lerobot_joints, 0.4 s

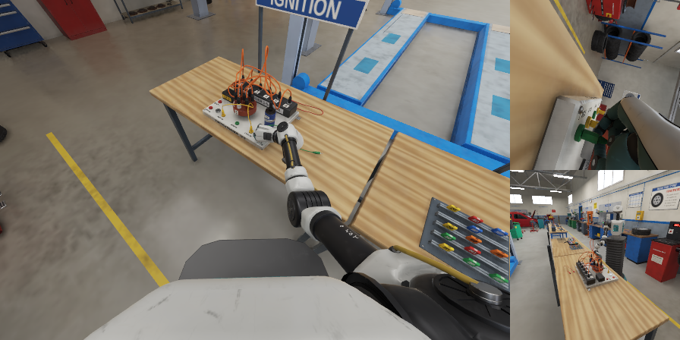R joints 38 -6 57 51 -48 -135, 707 -49 56, 88 6 -47, -7 100 1, 0, tips 11 42 104, 19 51 110, 6 45 62, -10 43 56, -22 42 51. Torso joints 374. Base. Head -1 55. Camera 75 -3 664, 55 -1 -83, -2 -100 0
{"j1.pos": 38.4, "j2.pos": -5.7, "j3.pos": 56.6, "j4.pos": 51.4, "j5.pos": -47.7, "j6.pos": -134.8, "grip.pos": 0, "thumb_x.pos": 11.3, "thumb_y.pos": 42.1, "thumb_z.pos": 104.0, "index_x.pos": 18.9, "index_y.pos": 51.1, "index_z.pos": 109.9, "middle_x.pos": 6.3, "middle_y.pos": 45.1, "middle_z.pos": 62.3, "ring_x.pos": -10.0, "ring_y.pos": 43.4, "ring_z.pos": 55.6, "little_x.pos": -21.8, "little_y.pos": 41.6, "little_z.pos": 51.1, "t1.pos": 374.4, "forward.pos": 0.0, "left.pos": 0.0, "turn_left.pos": 0.0, "pan.pos": -1.2, "tilt.pos": 55.1}

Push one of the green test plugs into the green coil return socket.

{"j1.pos": 36.4, "j2.pos": -5.2, "j3.pos": 56.7, "j4.pos": 52.5, "j5.pos": -48.0, "j6.pos": -136.3, "grip.pos": 0, "thumb_x.pos": 20.3, "thumb_y.pos": 56.0, "thumb_z.pos": 95.0, "index_x.pos": 23.9, "index_y.pos": 31.8, "index_z.pos": 93.4, "middle_x.pos": 6.2, "middle_y.pos": 45.0, "middle_z.pos": 63.0, "ring_x.pos": -10.2, "ring_y.pos": 43.7, "ring_z.pos": 55.3, "little_x.pos": -21.4, "little_y.pos": 41.5, "little_z.pos": 51.2, "t1.pos": 373.8, "forward.pos": -0.1, "left.pos": 0.0, "turn_left.pos": 0.0, "pan.pos": -1.3, "tilt.pos": 55.1}
